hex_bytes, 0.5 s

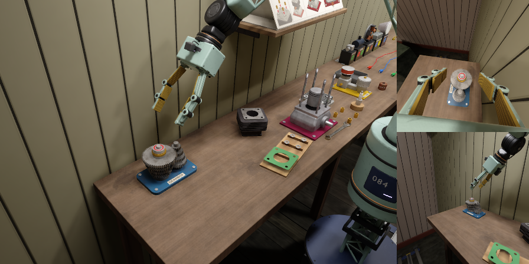R -89 507 836, -49 74 -45, -68 0 74, 105. Base. Camera 1680, 0 57 82, 100 -1 0

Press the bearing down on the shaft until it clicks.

done
